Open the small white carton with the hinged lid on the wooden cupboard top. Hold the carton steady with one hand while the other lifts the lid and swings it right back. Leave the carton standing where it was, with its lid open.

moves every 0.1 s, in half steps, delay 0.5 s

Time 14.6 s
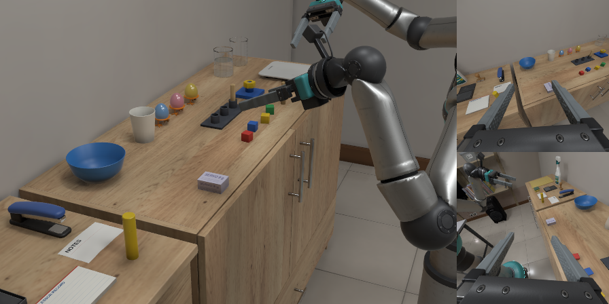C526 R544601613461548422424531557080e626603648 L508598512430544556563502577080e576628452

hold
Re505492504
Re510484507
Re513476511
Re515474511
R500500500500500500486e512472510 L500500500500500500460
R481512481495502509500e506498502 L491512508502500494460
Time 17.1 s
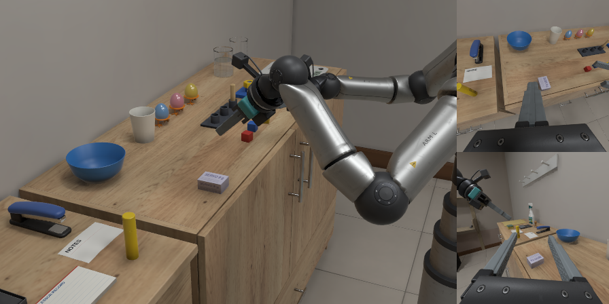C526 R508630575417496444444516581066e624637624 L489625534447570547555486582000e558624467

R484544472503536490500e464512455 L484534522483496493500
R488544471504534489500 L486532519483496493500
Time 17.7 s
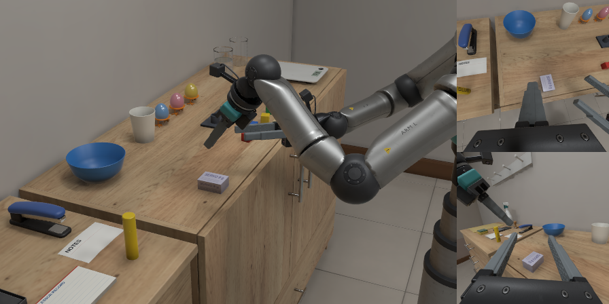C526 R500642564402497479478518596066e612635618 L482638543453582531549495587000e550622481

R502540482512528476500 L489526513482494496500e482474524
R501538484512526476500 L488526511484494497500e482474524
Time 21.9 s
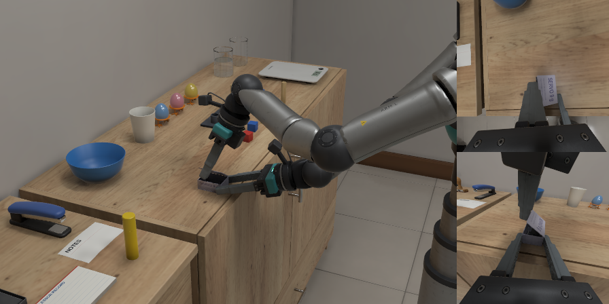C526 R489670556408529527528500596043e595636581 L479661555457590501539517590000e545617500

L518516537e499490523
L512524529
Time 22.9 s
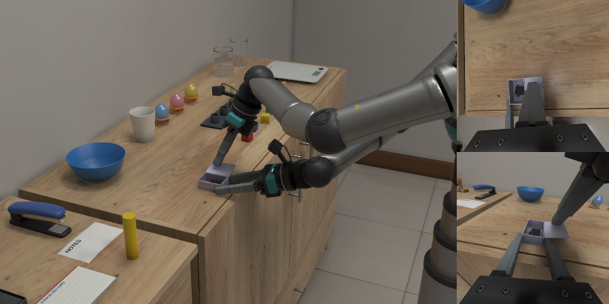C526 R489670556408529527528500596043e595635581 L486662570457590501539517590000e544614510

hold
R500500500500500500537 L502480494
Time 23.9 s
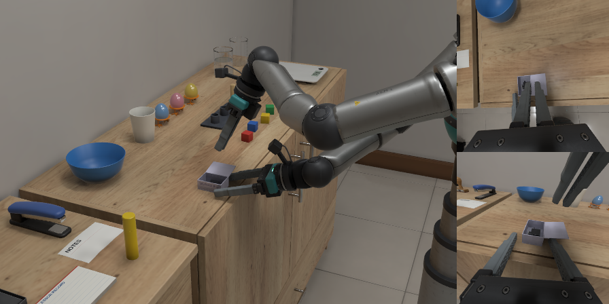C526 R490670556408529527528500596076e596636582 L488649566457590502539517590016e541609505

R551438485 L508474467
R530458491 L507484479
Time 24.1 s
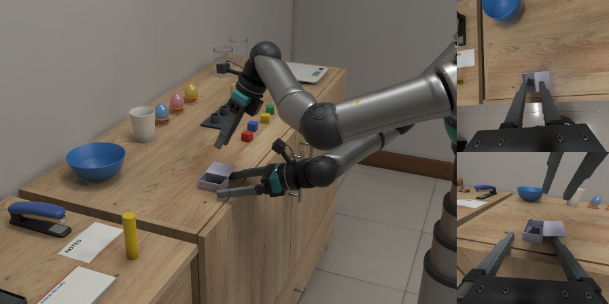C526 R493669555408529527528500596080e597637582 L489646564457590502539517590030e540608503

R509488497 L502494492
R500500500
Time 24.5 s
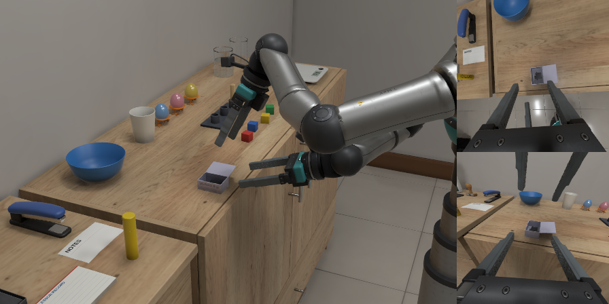C526 R507657551408530527528500596080e604642588 L492639555456590501539518590070e540605493

hold
hold
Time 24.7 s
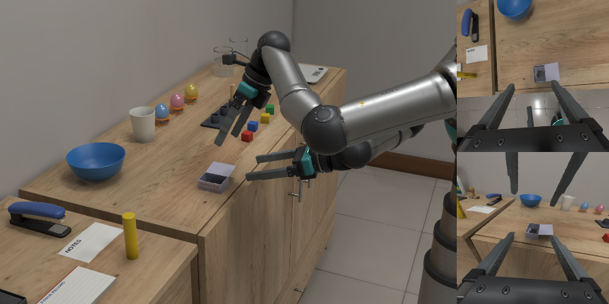C526 R508656551408530527528500596080e604642589 L492638554456590501539518590080e540605492

hold
hold
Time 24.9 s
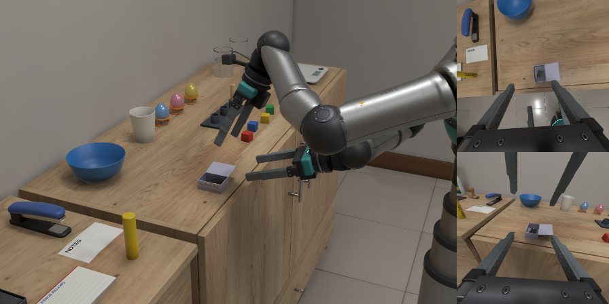C526 R508656551408529527528500596080e604642589 L492638554457590501539518590080e540605493

hold
hold
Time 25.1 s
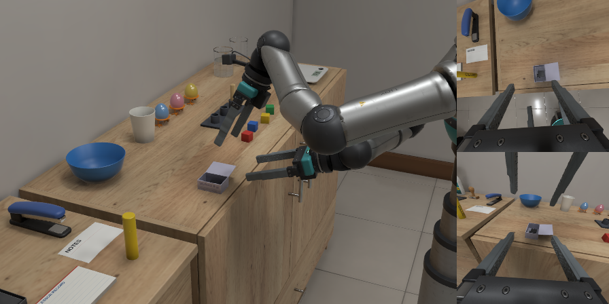C526 R508656551408529527528500596080e604642589 L492638554457590501539518590080e540605493

hold
hold
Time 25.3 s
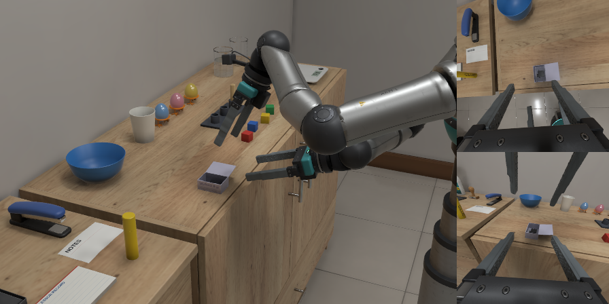C526 R508656551408529527528500596080e604642588 L492638554457590501539518590080e540605493

hold
hold
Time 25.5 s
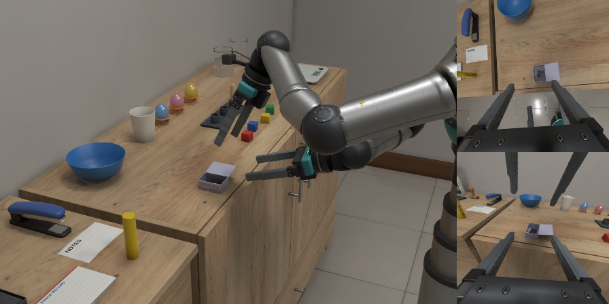C526 R508656551408529527528500596080e604642589 L492638554457590501539518590080e540605493

done
